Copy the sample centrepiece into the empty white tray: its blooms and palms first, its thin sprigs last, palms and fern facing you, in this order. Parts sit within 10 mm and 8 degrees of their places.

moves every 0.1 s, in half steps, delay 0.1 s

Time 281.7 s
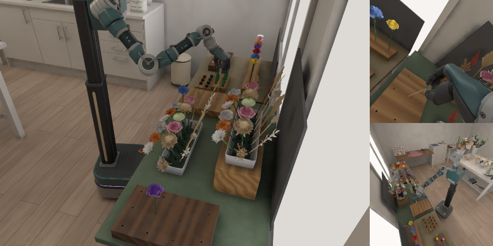C536 R553659595498600503596503472011t515532624i524558625m506557625r490540559l480538556e460640566

R491486511
R496472507
R497448503e518478493
R499424501
R497400500499500496500
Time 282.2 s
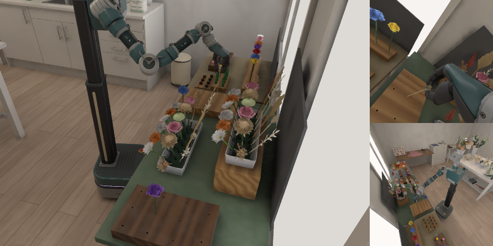C536 R552656597499600501596501472011t515532624i524558625m506557625r490540559l480538556e461639566

R497390500499500493500
R494386497496500487500
R494386494492500483500
R494386491490500479500
R494388486490502476500
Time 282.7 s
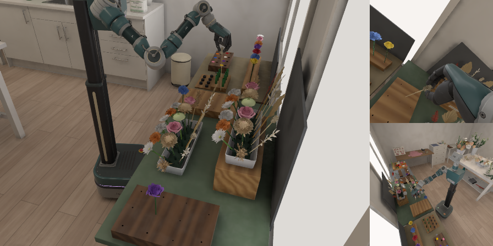C536 R553627595508600498596492472011t515532624i524558625m506557625r490540559l480538556e469630565

R494392477490502476500
R492398466490504476500
R492414449492504477500e497466463
R488440433493506482500e482478450
R482474416494506486500e461500443
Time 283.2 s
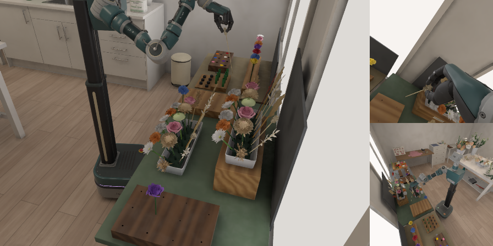C536 R553601587528596489591470471011t515532624i524558625m506557625r490540559l480538556e472620560

R474500405496506487500e442516439
R462512402
R451510405499506499500
R438496412501506504500
R433482418503506506500
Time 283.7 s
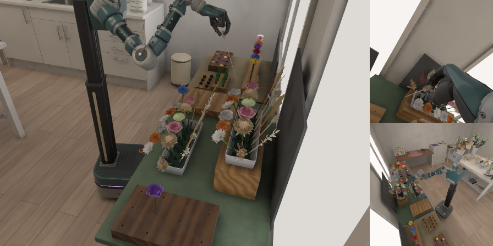C536 R546600563535593485587462467011t515532624i524558625m506557625r490540559l480538556e458622545

R431468422503506506500
R433462420503506506500
R441460415503506506500
R454466408503506506500
R479480399503508509500
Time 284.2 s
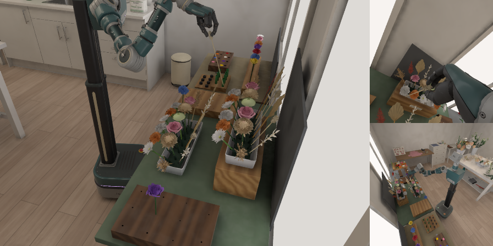C536 R531594543531594487586467462011t515532624i524558625m506557625r490540559l480538556e446618533

R501494395506508511500
R520516395507506516500
R529534401510506521500
R532556412510506527500
R530572425511508531500
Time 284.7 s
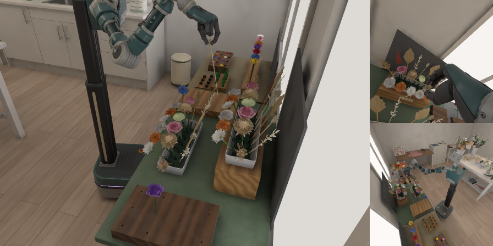C536 R530594515517598491588481456011t515532624i524558625m506557625r490540559l480538556e443611528

R524590439513508533500
R516598451513508533500
R504606465510506533500
R497608477508504531500
R490608487507504527500
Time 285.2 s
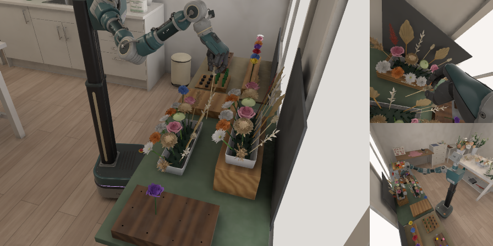C536 R534617500489599502586511450011t515532624i524558625m506557625r490540559l480538556e450608531

R483604494507504521500
R482590501504502513500
R482570504501502507500
R486544506
R489528506
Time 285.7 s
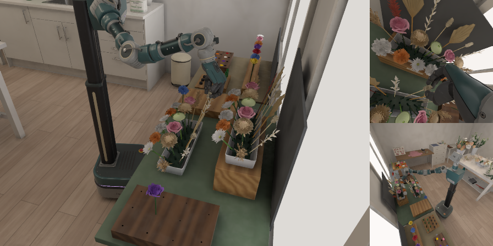C536 R530641498473596508582528449011t515532624i524558625m506557625r490540559l480538556e449614533

R493512504500500500500
hold
hold
hold
hold
R493506507
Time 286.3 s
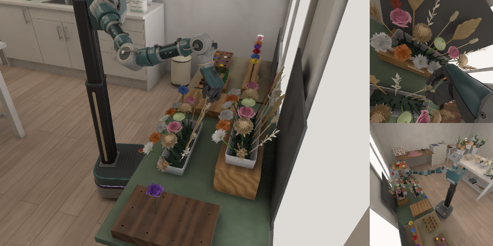C536 R529645498472596508581528449011t515532624i524558625m506557625r490540559l480538556e447616533

R489512508500500497500
R490510507
R493502504
hold
hold
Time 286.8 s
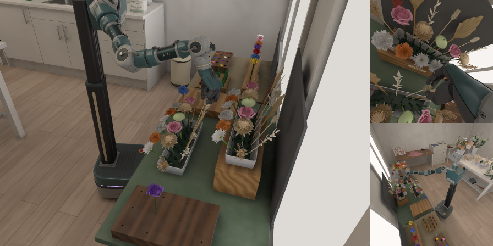C536 R527647499473596508582527449011t515532624i524558625m506557625r490540559l480538556e445618532

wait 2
R496500504
R497504506
R496510504
R494514503
R491518503
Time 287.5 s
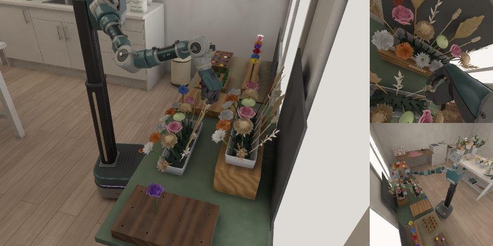C536 R527648499473596508582527449011t515532624i524558625m506557625r490540559l480538556e445618532

R491520503
R490524504
R489528506
R487528507
R489524506
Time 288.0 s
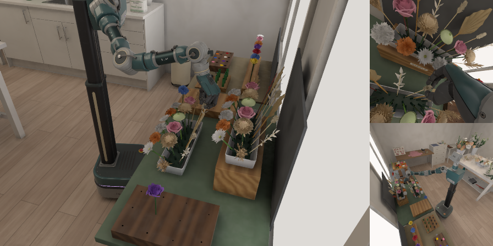C536 R526655500473596508581527449011t515532624i524558625m506557625r490540559l480538556e442621532

R491514506
R496506504
hold
R497500503
hold
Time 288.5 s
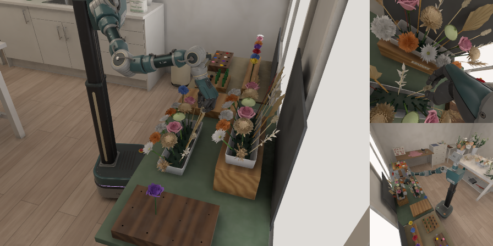C536 R525659500473596508582527449011t515532624i524558625m506557625r490540559l480538556e440623533

hold
hold
hold
hold
hold
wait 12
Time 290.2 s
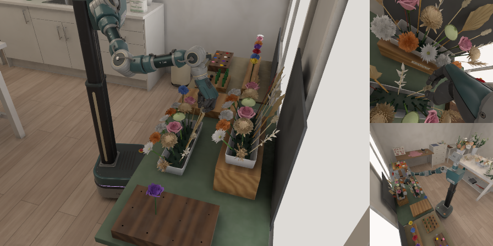C536 R524659500473596508581527449011t515532624i524558625m506557625r490540559l480538556e440623533

hold
hold
hold
hold
hold
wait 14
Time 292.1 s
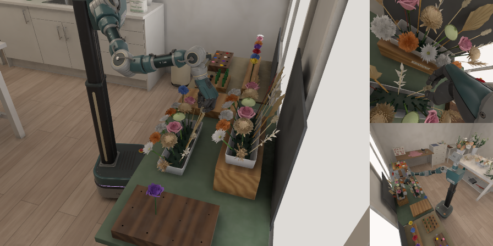C536 R524659500473596508581527449011t515532624i524558625m506557625r490540559l480538556e440623533

hold
hold
hold
hold
hold
hold
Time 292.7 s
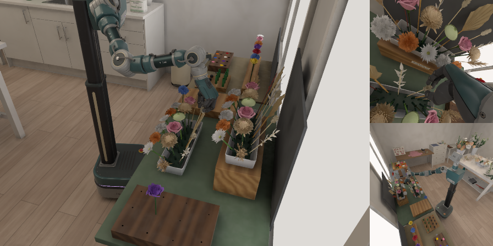C536 R524659500473596508581527449011t515532624i524558625m506557625r490540559l480538556e440623533

hold
hold
hold
hold
hold
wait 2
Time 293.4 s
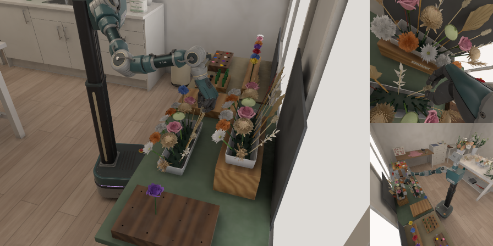C536 R524659500473596508581527449011t515532624i524558625m506557625r490540559l480538556e440623533

hold
hold
hold
hold
hold
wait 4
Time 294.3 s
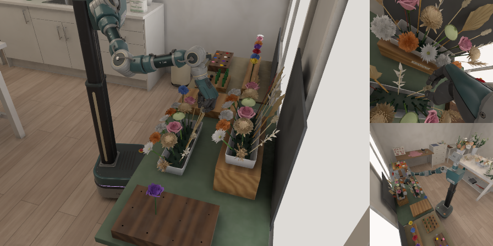C536 R524659500473596508581527449011t515532624i524558625m506557625r490540559l480538556e440623533

hold
hold
hold
hold
hold
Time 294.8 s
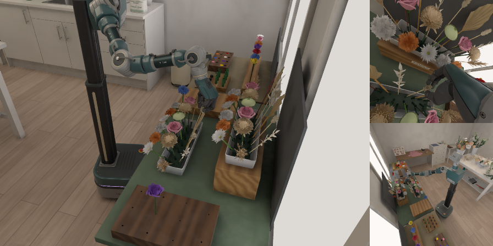C536 R524659500473596508581527449011t515532624i524558625m506557625r490540559l480538556e440623533

hold
Rt500505499i500498499m500498499l500499501
Rt500502500i500499500m500499500l500500501
Rt500499500i500501500m500501500l500501500
Rt500499500i500502500m500501500l500501500
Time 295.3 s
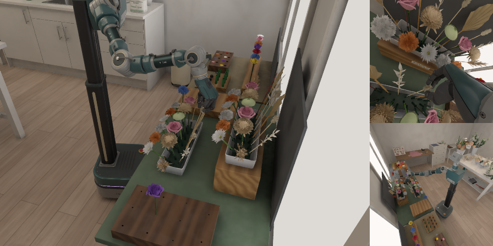C536 R524659500473596508581527449012t515531625i524559625m506557625r490540559l479538556e440623533

Rt500498500i500502500m500502500
Rt500498500i500503500m500503500l501500500
Rt500494500i500507500m500508500r500500502l501500501
Rt500489500i500512500m500514500l500500502
Rt500485500i500515500m500517500l500500503
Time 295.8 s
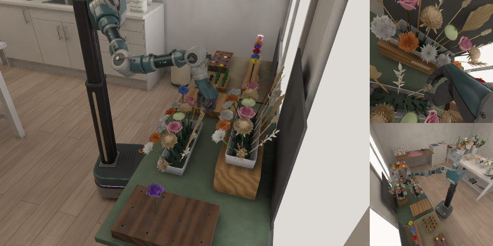C536 R524659500473596508581527449020t515528625i524563625m506562625r490540559l479539556e440623533

Rt500483500i500517500m500518500r500500502l500500502
Rt500483500i500517500m500518500r500500502
Rt500484500i499516500m500516500r500500502l500500501
Rt500491500r500500502
Rr500500502
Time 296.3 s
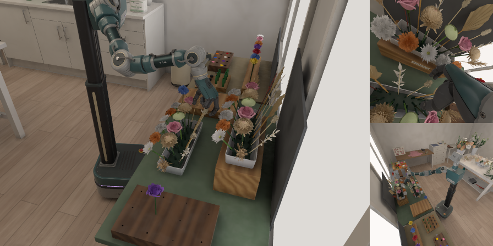C536 R524659500473596508581527449076t515501625i524591625m507591626r490540563l479538559e440623533

R497496503r500500502
R501486501
R503470500r500500501
R506444494
R504420487
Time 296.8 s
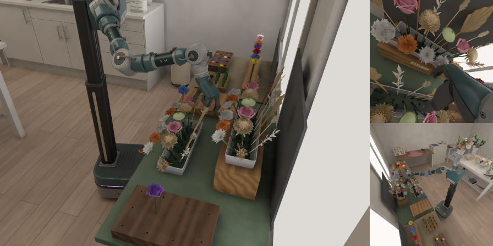C536 R525655500473596508581527449080t515499625i523594625m507594626r491540565l479538559e441622533

R497400477
R490394470
R483392466
R482398467
R485412473
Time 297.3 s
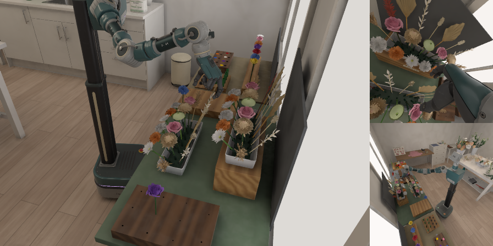C536 R525630492473596508582527449080t515499625i523594625m507594626r491540565l479538559e447610530

R487430479
R492452486
R493470493
R496486499
hold
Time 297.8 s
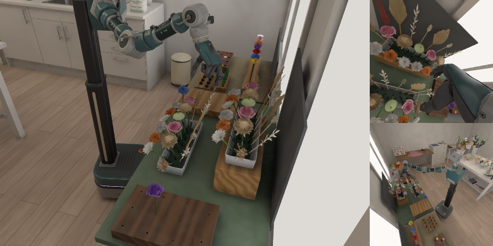C536 R523617488473596508582527449080t515499625i523594625m507594626r491540565l479538559e450600529

hold
R497498506
hold
hold
hold
hold
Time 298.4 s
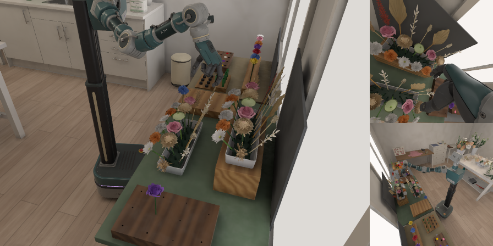C536 R523616488473596508582527449080t515499625i523594625m507594626r491540565l479538559e450600529

hold
hold
hold
hold
hold
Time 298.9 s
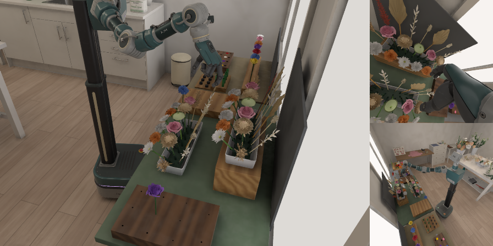C536 R523616488473596508582527449080t515499625i523594625m507594626r491540565l479538559e450600529

done
